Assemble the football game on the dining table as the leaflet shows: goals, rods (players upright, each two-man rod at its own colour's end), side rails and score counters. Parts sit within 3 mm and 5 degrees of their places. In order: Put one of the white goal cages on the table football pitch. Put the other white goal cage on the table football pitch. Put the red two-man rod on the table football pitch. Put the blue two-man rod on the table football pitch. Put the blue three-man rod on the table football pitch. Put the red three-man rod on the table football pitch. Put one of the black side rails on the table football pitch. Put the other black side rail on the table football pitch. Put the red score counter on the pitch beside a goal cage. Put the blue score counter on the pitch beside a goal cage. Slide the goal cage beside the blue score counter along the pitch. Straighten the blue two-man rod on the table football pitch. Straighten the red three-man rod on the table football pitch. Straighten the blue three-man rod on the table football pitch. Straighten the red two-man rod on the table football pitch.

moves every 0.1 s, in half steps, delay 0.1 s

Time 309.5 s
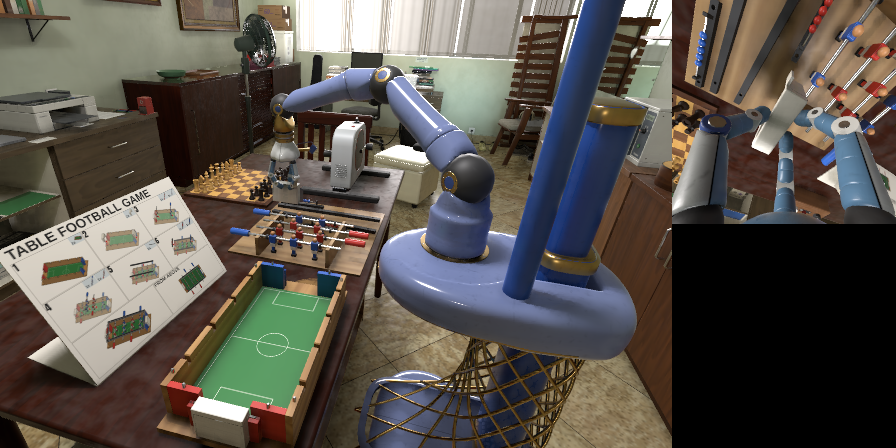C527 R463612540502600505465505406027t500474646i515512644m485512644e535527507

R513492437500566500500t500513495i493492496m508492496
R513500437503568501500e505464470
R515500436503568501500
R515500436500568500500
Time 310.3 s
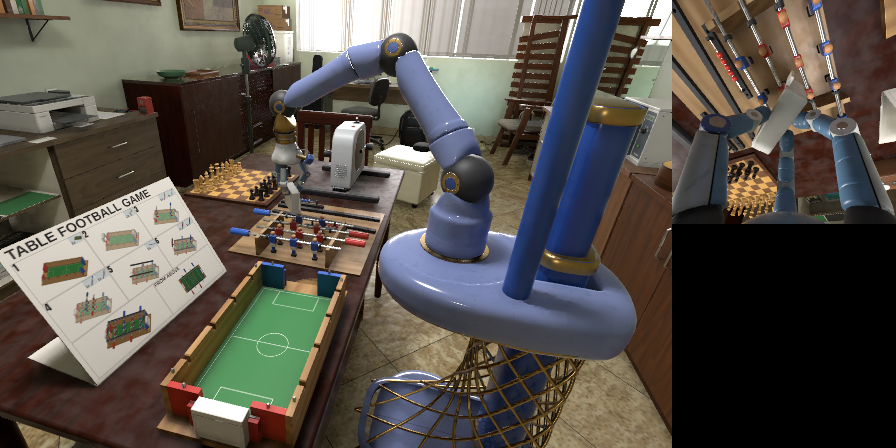C527 R468610515505600505404506472024t500474646i513511643m488511643e537513493

R515500436502568499500
R515500436502568499500
R513500437500568500500
R515498438500566500500
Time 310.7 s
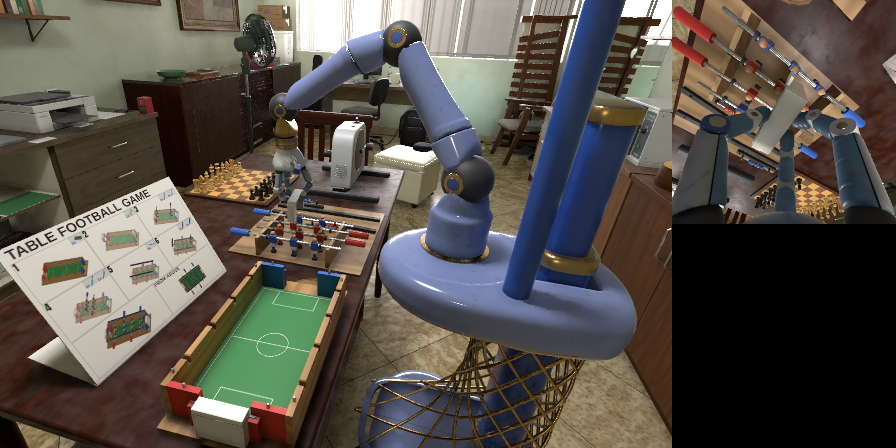C527 R472610500507600503404505528024t500474646i513511643m488511643e537505482

R515498436499566498500
R515500436501568497500
R515500436501568497500e502486470
R515498436501568497500e506486472
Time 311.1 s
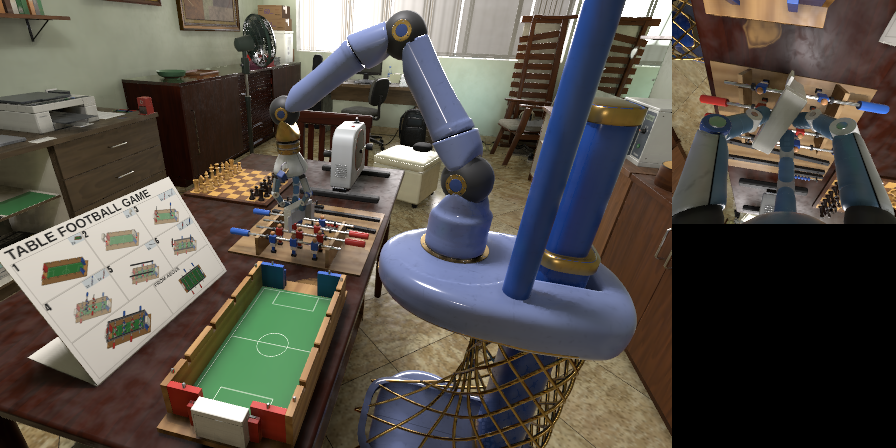C527 R475610486508600500429506570024t500474646i513511643m488511643e537502474

R513498437499568498500m504492497
R513500437500568500500
R515500436502568499500
R515500438501568497500
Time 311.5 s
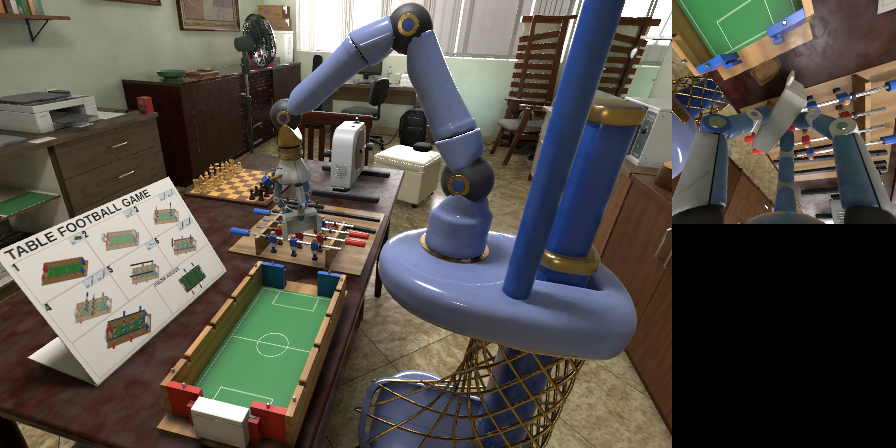C527 R478610473508600497472506596024t500474646i513511643m488511643e538499467

R515502441499564498500
R513506446499558498500
R510514459499544498500m506493497
R506526477499524498500
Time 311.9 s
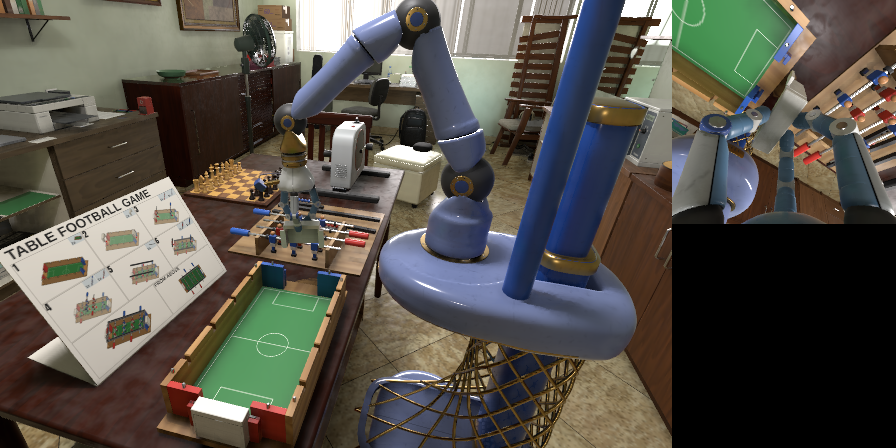C527 R481611461508600494516505599024t500474646i513511643m488511643e539497461

R502526490500510500500
R501518497t500509497i499496499m501495498
R500508500
hold
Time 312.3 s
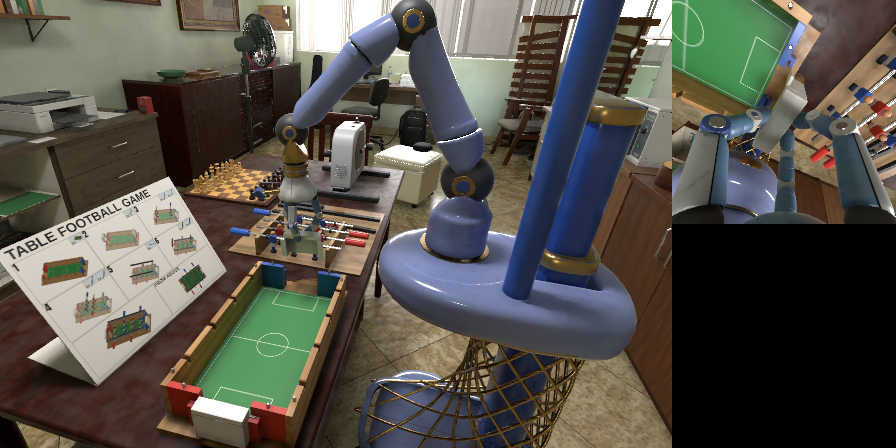C527 R481616458507599493524505597024t500474646i513511643m488512644e537498461

hold
R500500500
hold
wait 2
R501510497494502501500
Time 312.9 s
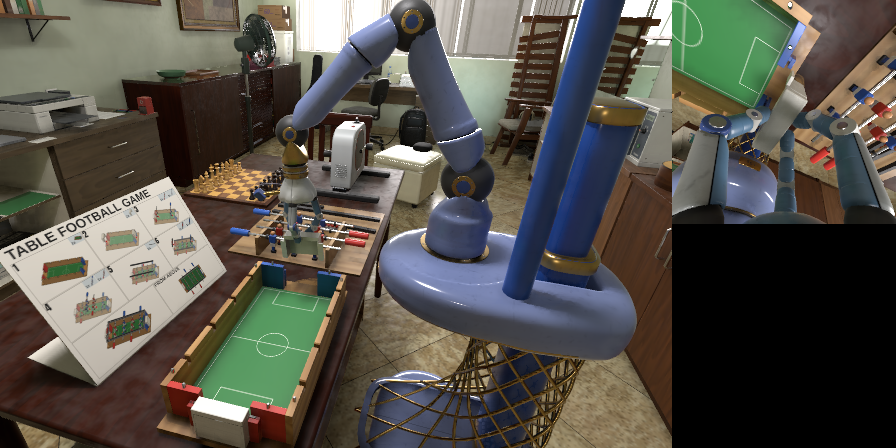C527 R481616459507599493523505597024t500474646i513512643m488512643e537498462

R501522497492502502500
R499530498494500501500
R498528496
R500522496
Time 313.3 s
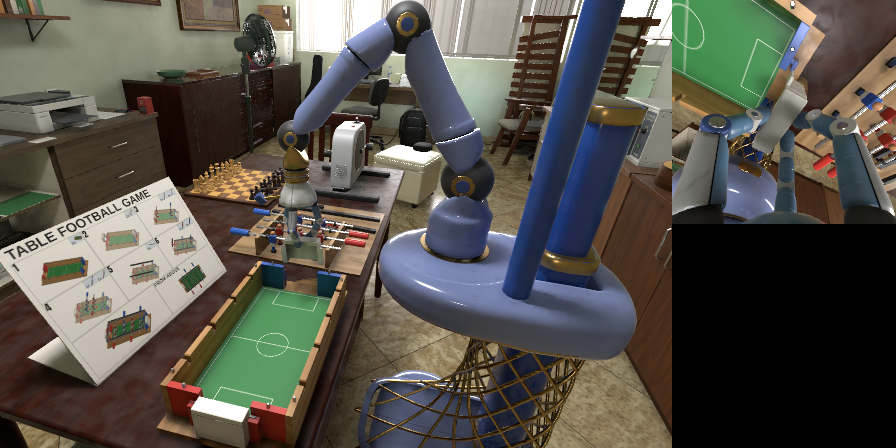C527 R481620458507599489524509597024t500474646i513512643m488512643e535500464

R499514494
R499508494
R500506496
R501510497
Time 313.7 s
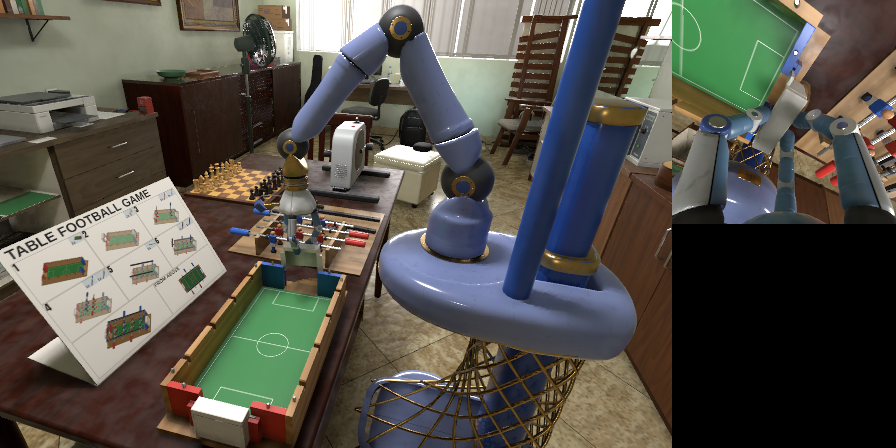C527 R481624457507599489524509597024t500474646i513512643m488512643e532501464

R499514498
R496510500
R494504501501500502500
R498504501501500506500
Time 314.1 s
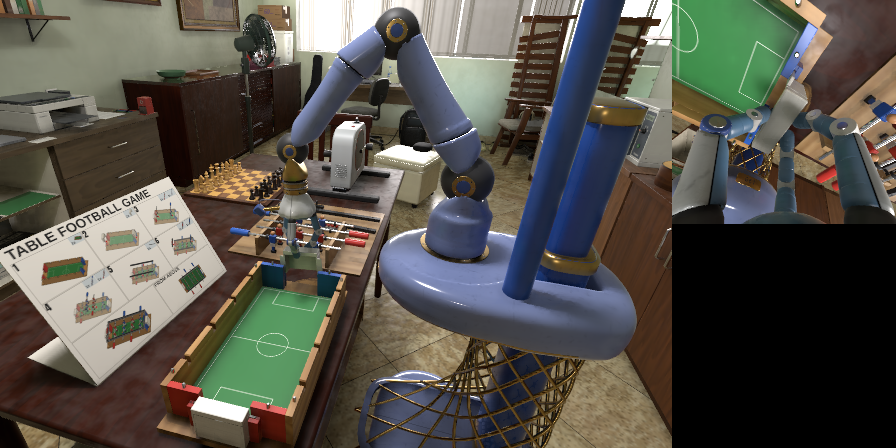C527 R480626456507599489524509597024t500474646i513512643m487512643e530502464

R504506500501500511500
R508508498501500511500
R508506498503500510500
R506508499
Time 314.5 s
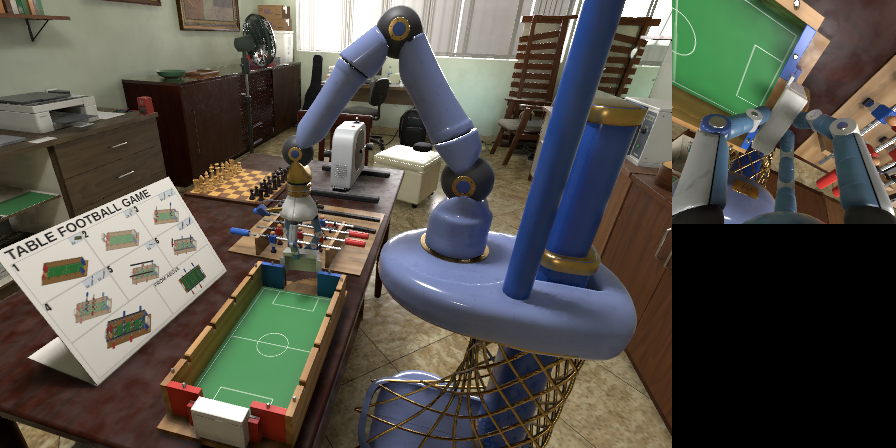C527 R481628456500599490524510597024t500474646i513512643m487512643e532501464

R506508499502500504500
R502506499
R500504500
hold
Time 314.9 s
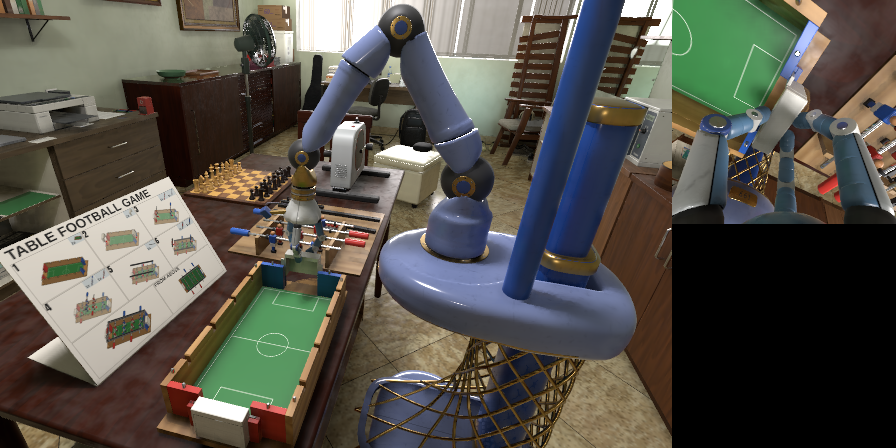C527 R481629456498600491523509597024t500474646i513512643m487512643e532501463

hold
hold
R500512500
R501528502498500501500
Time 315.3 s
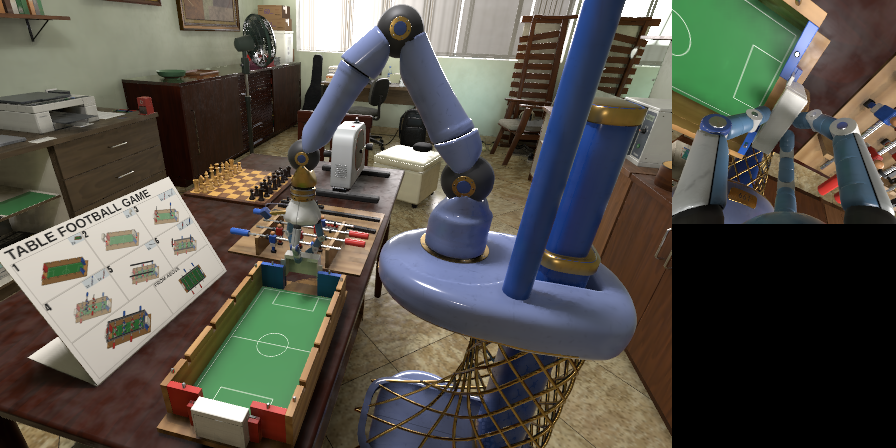C527 R481629456498600491523509597024t500474646i513512643m487512643e532501463

R501536502
R500534500
R502526499501498502500
R502518499
